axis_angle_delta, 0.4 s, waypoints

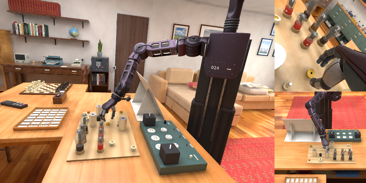R 380 -528 851, 0 0 -100, 90 -44 0, 37, tips 13 15 104, 20 64 105, 5 64 105, -8 34 55, -18 33 50. Base. Camera 1006 -31 1259, -85 -44 -28, -48 87 8

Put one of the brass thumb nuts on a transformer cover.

position: 0.2 0.1 -2.0; gripper: 3.7; thumb: 0.0 0.0 0.0; index: 0.0 0.0 0.0; ring: 0.0 0.0 0.0; little: 0.0 0.0 0.0
